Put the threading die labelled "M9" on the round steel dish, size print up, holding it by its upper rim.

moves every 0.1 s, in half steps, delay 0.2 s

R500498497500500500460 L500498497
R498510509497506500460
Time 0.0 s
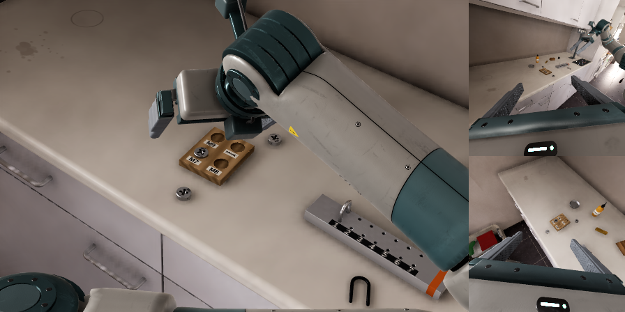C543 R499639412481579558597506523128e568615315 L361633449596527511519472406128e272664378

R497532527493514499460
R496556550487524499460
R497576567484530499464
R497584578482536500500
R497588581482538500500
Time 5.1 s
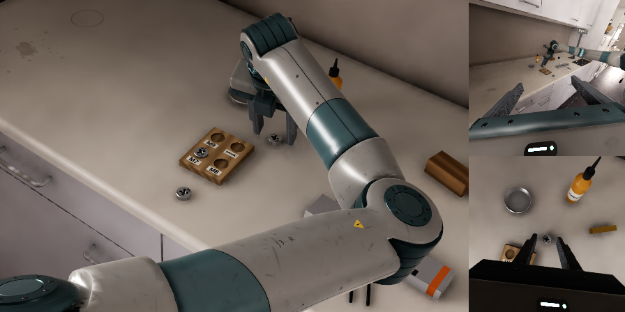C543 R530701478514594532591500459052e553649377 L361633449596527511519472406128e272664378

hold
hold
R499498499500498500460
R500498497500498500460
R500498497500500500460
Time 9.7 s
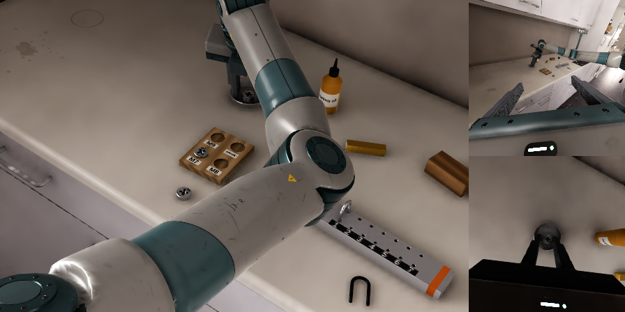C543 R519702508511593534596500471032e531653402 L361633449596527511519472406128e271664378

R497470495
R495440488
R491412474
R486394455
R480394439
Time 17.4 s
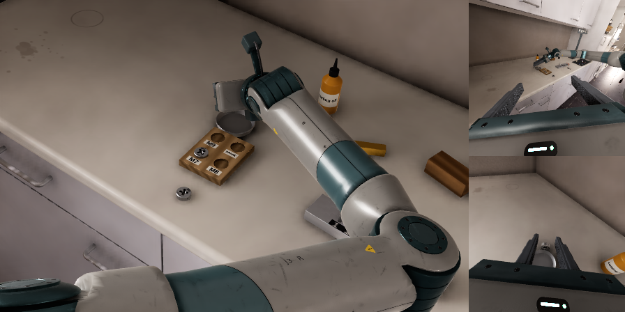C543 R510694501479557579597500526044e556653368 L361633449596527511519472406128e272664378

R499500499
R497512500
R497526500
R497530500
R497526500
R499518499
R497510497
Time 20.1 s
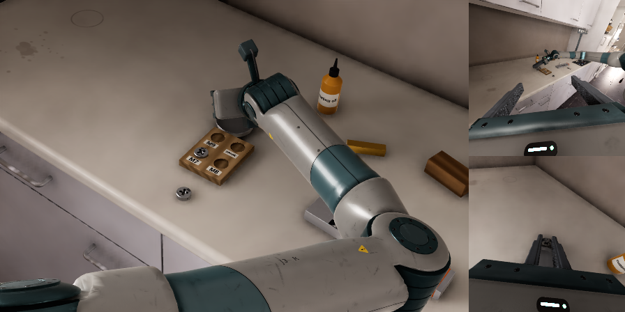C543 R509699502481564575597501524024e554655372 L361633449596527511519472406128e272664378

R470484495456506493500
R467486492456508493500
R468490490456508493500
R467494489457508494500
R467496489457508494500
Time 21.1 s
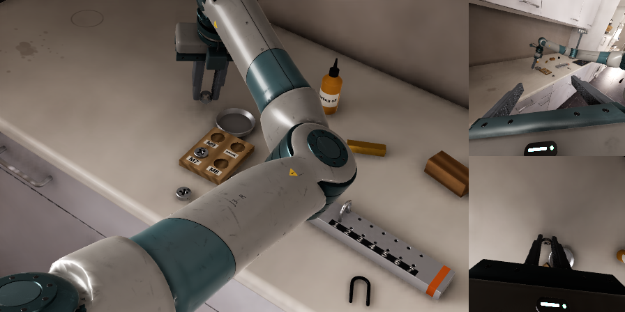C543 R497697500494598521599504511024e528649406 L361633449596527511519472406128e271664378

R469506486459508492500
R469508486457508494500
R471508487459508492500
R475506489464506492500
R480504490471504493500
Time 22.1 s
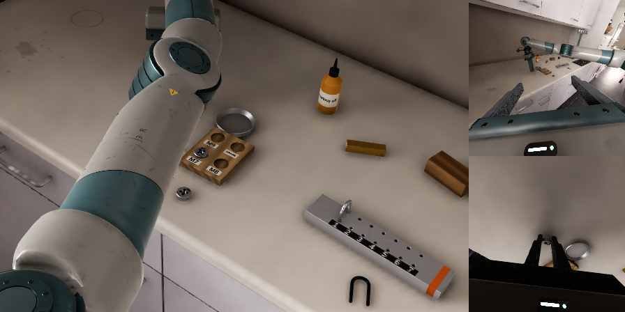C543 R488700497501597476600500502024e488636427 L361633449596527511519472406128e271664378

hold
hold
hold
hold
R501506493
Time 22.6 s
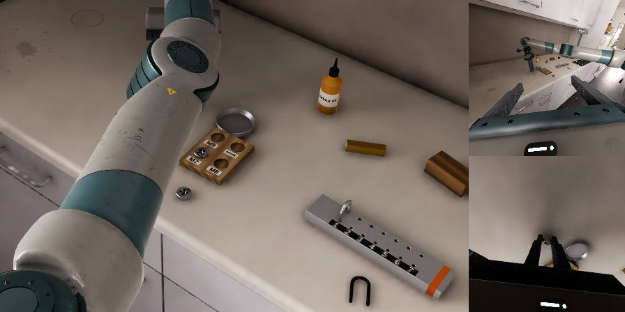C543 R488700497501597476600500502024e487636428 L361633449596527511519472406128e271664378

R500512492
R498514493
R498512493
hold
hold
hold
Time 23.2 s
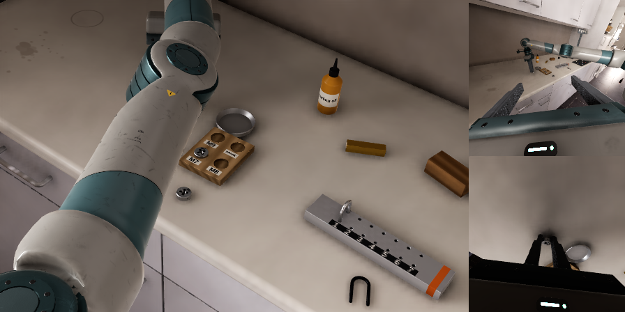C543 R488703497500597475600500502024e487637428 L361633449596527511519472406128e271664378

hold
hold
R501498493500500500540
R501498493500500500540
R498496493500500500540
R498496493500500500528
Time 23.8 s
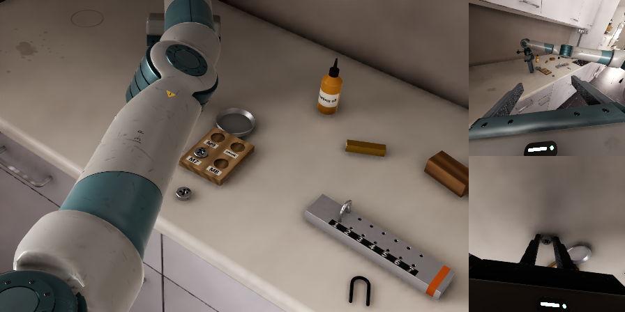C543 R488703497500597475600500502050e487638428 L361633449596527511519472406128e271664378

hold
hold
hold
R500498492
R500496492503500500500
R501490493507504498500
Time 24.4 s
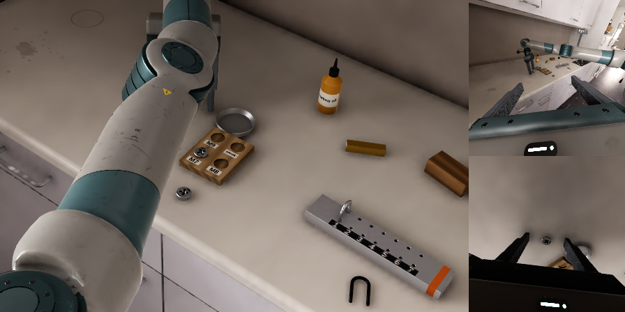C543 R488703497500597475600500502092e486637428 L361633449596527511519472406128e271664378

R507478493513506498500
R518468489520510499500
R529462483525514499500
R541464481531518498500
R553470480535518497500
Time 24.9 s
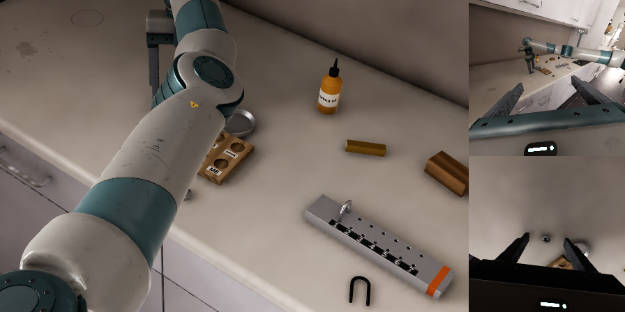C543 R490700496501599484600498498092e504642421 L361633449596527511519472406128e271664378

R560478478538520497500
R564486477538520497500
R567492477538520497500
R565498478538520497500
R560502478535518497500
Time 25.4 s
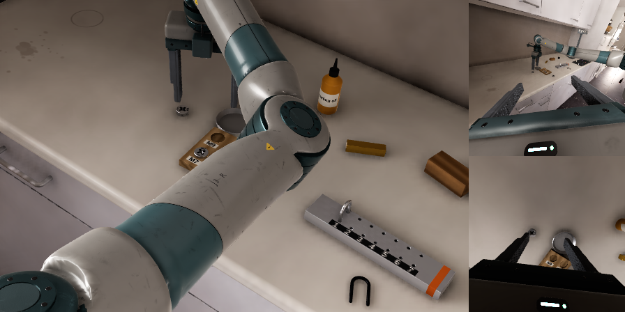C543 R500695493504600508599497485092e525646408 L361633449596527511519472406128e271664378

R549504482530514497500
R532504488520510499500
R517502493
hold
hold
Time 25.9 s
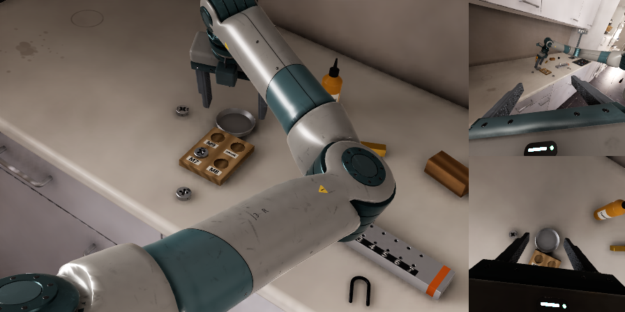C543 R513696489510594532596500472092e542649392 L361633449596527511519472406128e271664378

hold
hold
R497512500
R497528503
R496534502
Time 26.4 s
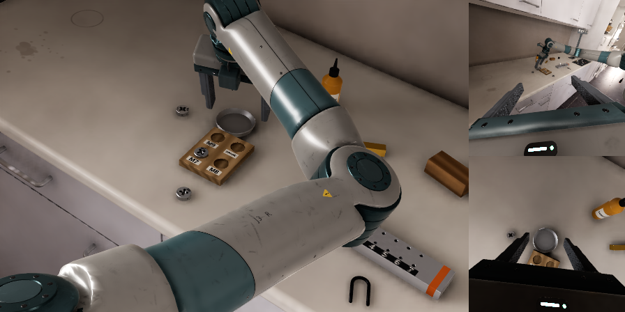C543 R513696489509594533596500471092e543649391 L361633449596527511519472406128e272664378

R497528500
R499516499
R499508499
hold
hold
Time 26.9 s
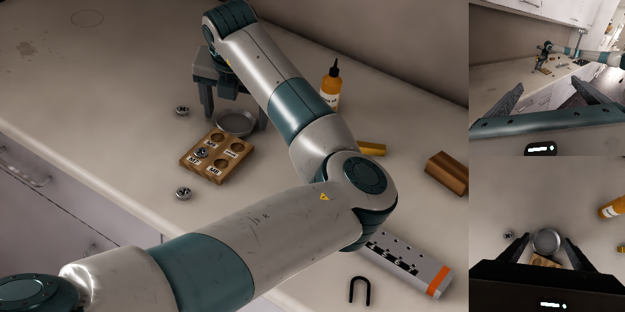C543 R513702490509594533596500471092e542651391 L361633449596527511519472406128e272664378

R500498497
R500498497
hold
R500498497501500499460
R500498497501500499460
R499498499500500500460
R499498499500500500490
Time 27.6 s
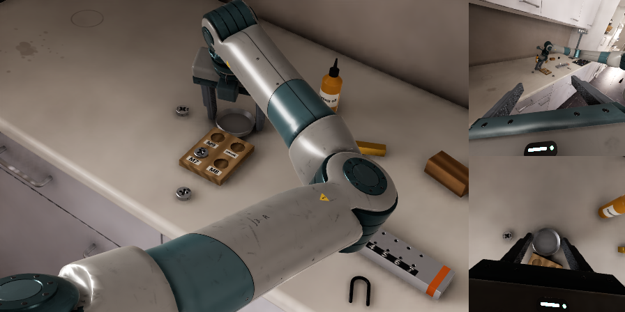C543 R513703490510594533596500471072e542651391 L361633449596527511519472406128e271664378

R499498499500500500490
R500496497500500500490
hold
hold
hold
hold
R497498497
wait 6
R502492510
R507486525
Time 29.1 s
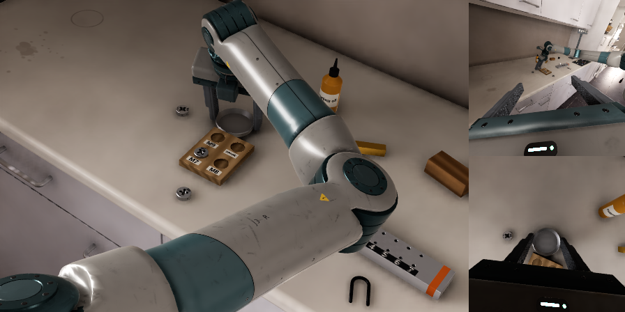C543 R513703490510594533596500471072e542651391 L361633449596527511519472406128e272664378

R514482547
R518484564
R521488575
R521494575
R519500563
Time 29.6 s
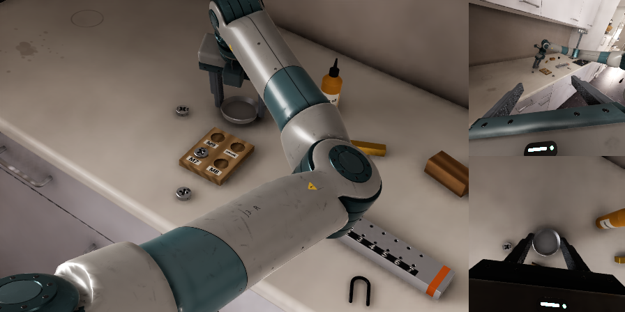C543 R516700500509594532596501471072e536650398 L361633449596527511519472406128e271664378

R514504547
R509508526
R505506510
R500504500
R499502499
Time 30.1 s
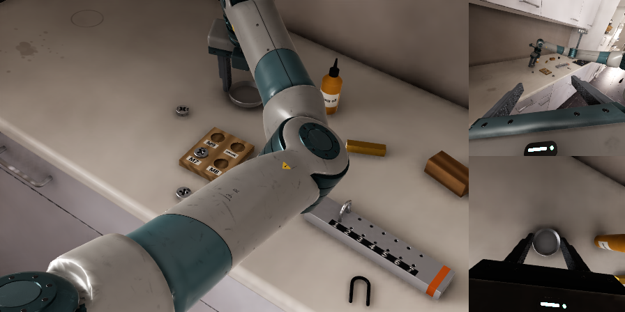C543 R519702510509594532596500471072e529649405 L361633449596527511519472406128e271664378

hold
hold
hold
R498498496500500500514
hold
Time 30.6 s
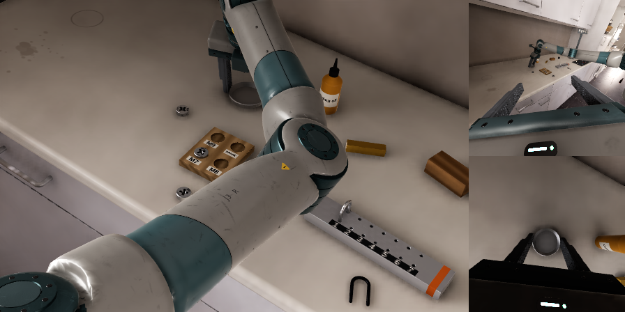C543 R519703510510594533596500471072e529650405 L361633449596527511519472406128e271664378

hold
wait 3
R499494499
R497478497501498499500
R490460493501496499500
R468442485503494500500
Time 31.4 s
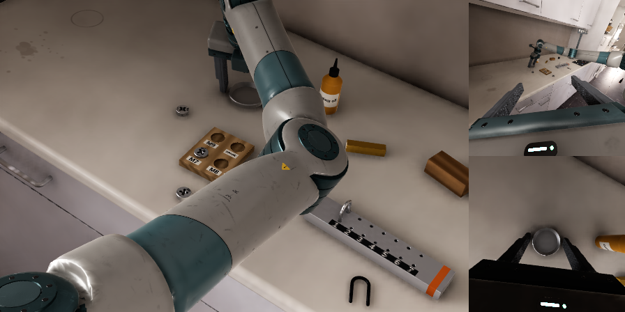C543 R519702510510594533596500471086e529650405 L361633449596527511519472406128e271664378

R440436474503492500500
R417450463501490499500
R403474456501488499500
R394502453500488500500
R397522453500488500500
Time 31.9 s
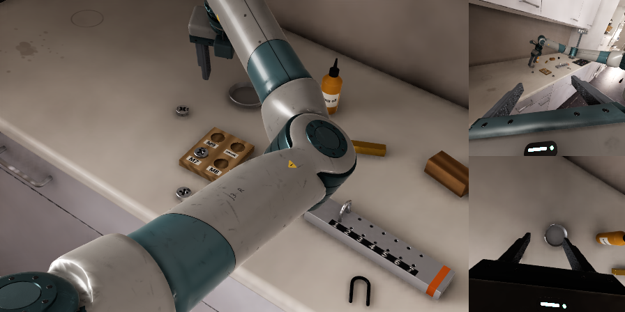C543 R506692505509593535597500478086e531647404 L361633449596527511519472406128e271664378

R411530461500490500500
R432530468500492500500
R459518480
hold
hold
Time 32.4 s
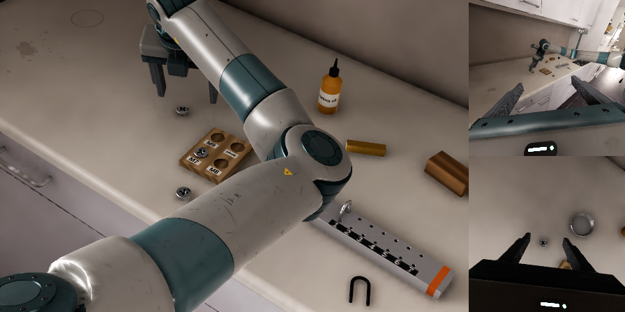C543 R489697497507593536599499484086e530652403 L361633449596527511519472406128e272664378

hold
R499498499
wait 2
R501512499501500501460
R503526500501500501460
R503530500500500500460
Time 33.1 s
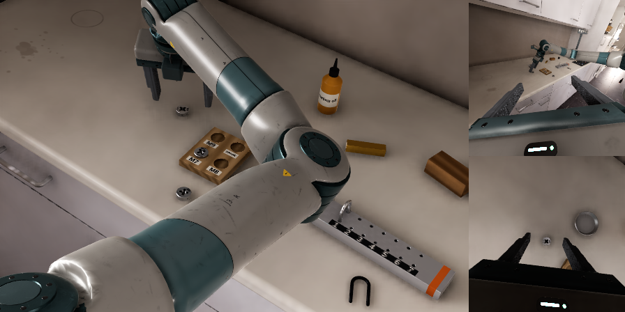C543 R488698497506593536599500485084e530653403 L361633449596527511519472406128e271664378

R501522499
R500512497
hold
hold
hold
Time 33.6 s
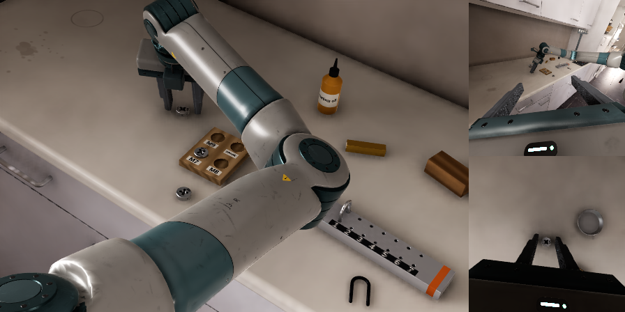C543 R488703497506593536599500485044e530655402 L361633449596527511519472406128e271664378

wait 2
R499498499500500500460
R499496499500500500460
R499496499500500500470
R500496497
hold
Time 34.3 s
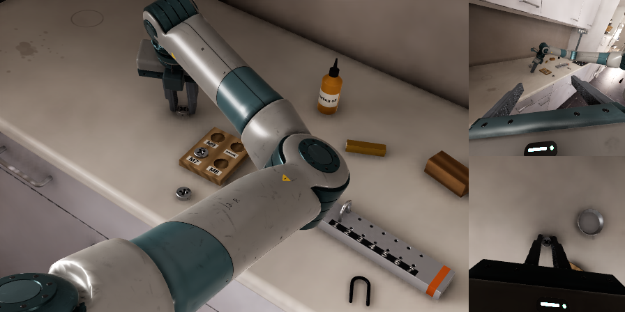C543 R488703497506593536599500485024e530655402 L361633449596527511519472406128e271664378

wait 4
R501498499
hold
hold
hold
R504480498500502500500
R513462504500504500500
R538446515500508500500
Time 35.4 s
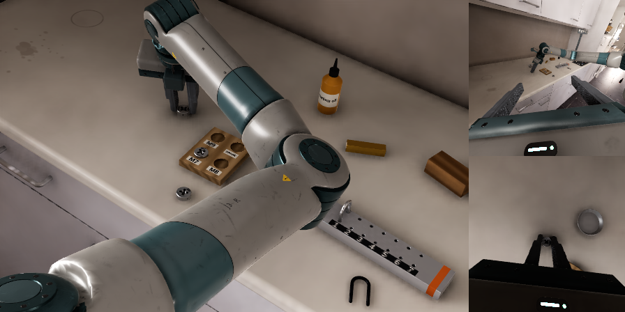C543 R489703497506593536599500485024e530655402 L361633449596527511519472406128e271664378

R562446524500510500500
R584456532500512500500
R594472536503512500500
R600492538501512499500
R597506539501512499500
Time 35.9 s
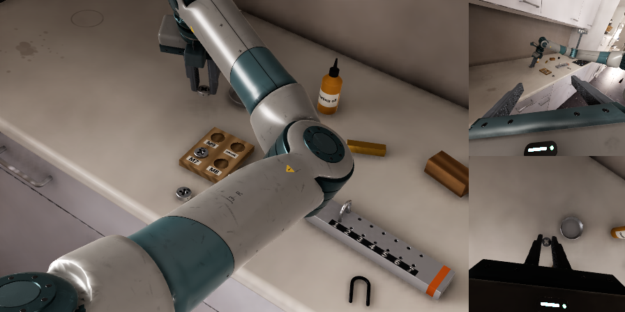C543 R500693502508593535598500478024e530650403 L361633449596527511519472406128e271664378

R580518531501510499500
R559522524501508499500
R535516512
hold
hold
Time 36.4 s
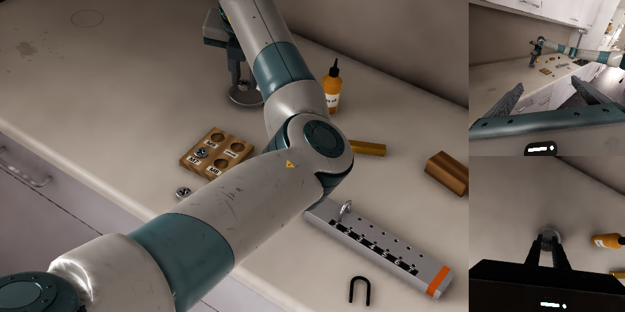C543 R518696510511593534596500471024e530648404 L361633449596527511519472406128e271664378

hold
hold
R499510499
R500520500
R500524500
R500520500
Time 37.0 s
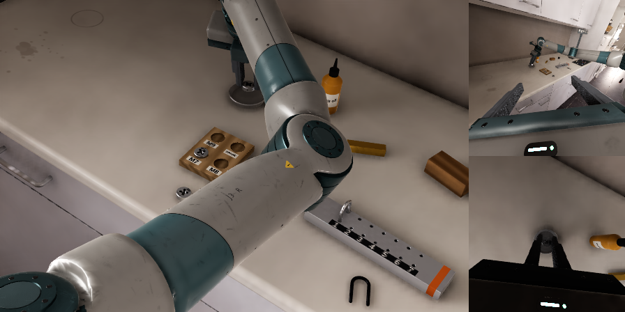C543 R519697510511593535596500471024e530648404 L361633449596527511519472406128e271664378

R499514499
R497508497
hold
hold
hold
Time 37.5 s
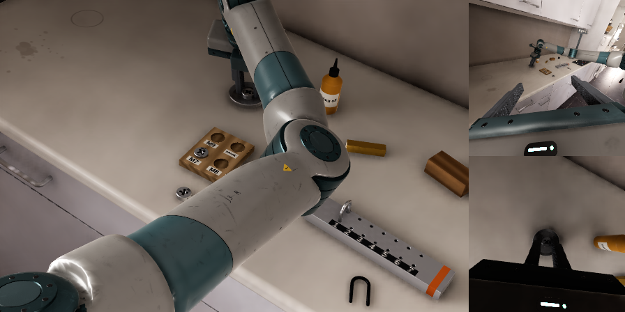C543 R519702511511593535596500471024e529650404 L361633449596527511519472406128e271664378

R500498497500500500510
R500498497500500500507
hold
hold
hold
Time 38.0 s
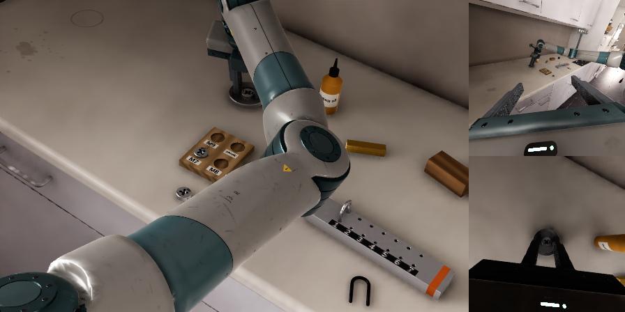C543 R519702511511593535596500471031e529650404 L361633449596527511519472406128e271664378

hold
R499482499
R497462495
R493428483
R491402468
R486390447
R479394433
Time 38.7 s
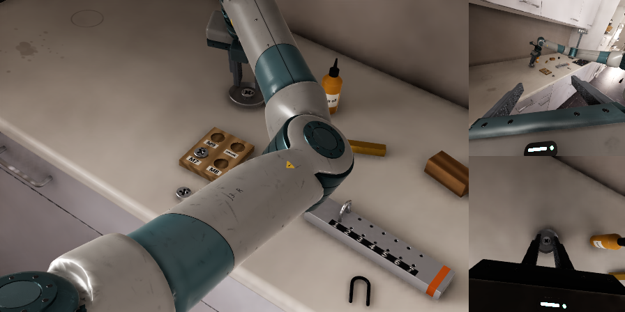C543 R519695509511593535596500471031e530648404 L361633450596527511519472406128e271664378

R479410433
R481428446
R488456465
R493478483
hold
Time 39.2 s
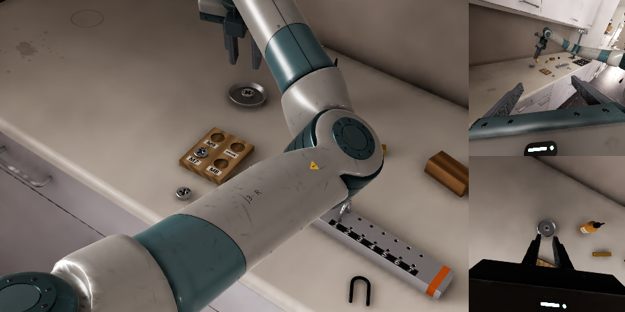C543 R515674497511593535596500471031e538640399 L361633449596527511519472406128e271664378

hold
hold
hold
hold
hold
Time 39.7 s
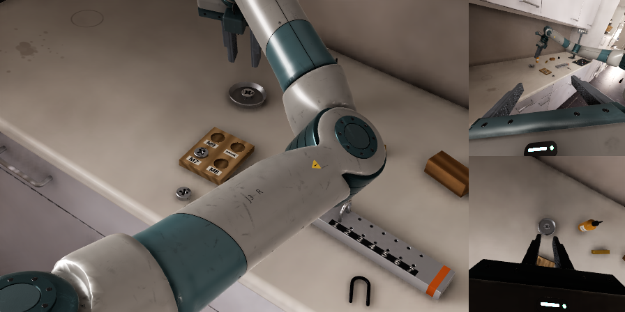C543 R515673496511593535596500470031e538640399 L361633449596527511519472406128e272664378

hold
hold
hold
hold
hold
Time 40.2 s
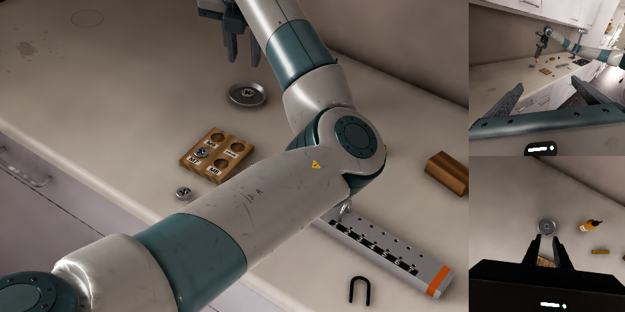C543 R515673496511593535596500471031e538640399 L361633449596527511519472406128e272664378

done
